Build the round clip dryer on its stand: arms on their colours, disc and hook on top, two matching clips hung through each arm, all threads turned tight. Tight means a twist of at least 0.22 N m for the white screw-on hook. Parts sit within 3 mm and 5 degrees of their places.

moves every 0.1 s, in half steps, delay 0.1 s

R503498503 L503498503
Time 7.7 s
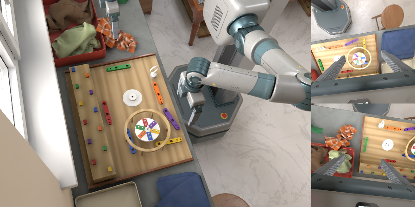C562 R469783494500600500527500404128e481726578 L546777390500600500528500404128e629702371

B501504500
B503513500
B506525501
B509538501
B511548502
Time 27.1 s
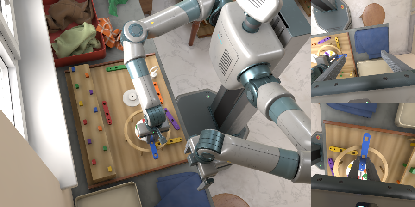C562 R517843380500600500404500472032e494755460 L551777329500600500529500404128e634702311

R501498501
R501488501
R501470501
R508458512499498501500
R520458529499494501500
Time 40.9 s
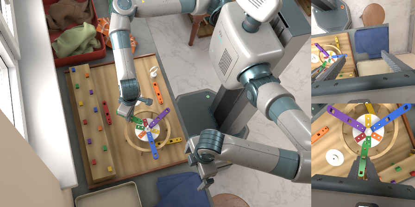C562 R492836402500600501467501406021e484749485 L551778328500600500529500404128e634703311

R506514478497480500500
hold
hold
hold
hold
R503508503501500501500
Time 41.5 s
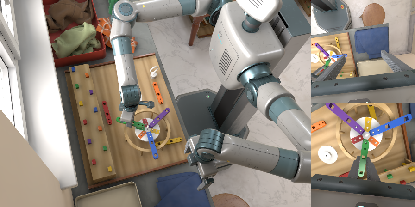C562 R493838399500600499475499403021e484751482 L551777329500600500529500404128e634703311

R501520501
R501528501
R501526501
R502518504
hold
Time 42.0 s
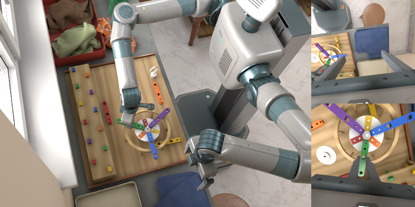C562 R493843399500600500475500403021e484754481 L551777328500600500529500404128e634703311

hold
hold
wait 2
R501498501500498500511
hold
hold
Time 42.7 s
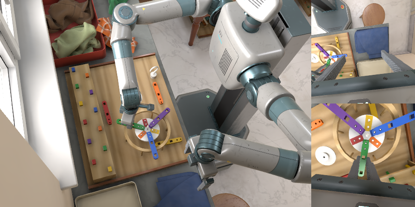C562 R493843399500600500475500403032e484754481 L551777329500600500529500404128e634703311

hold
R500494503
R500480503
R499464504500502500500
R489462512500512500500e499472507
R476470524500526500500
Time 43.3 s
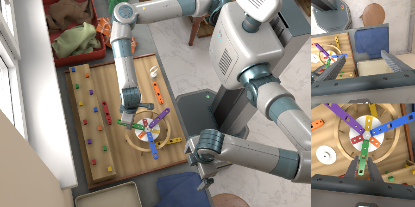C562 R492840399500600500475500403032e484751482 L551777329500600500529500404128e634703311

R455480540500546500500
R439488553500562500497
R429494560500572500500
R425498562500574500500
R429504560500572500500
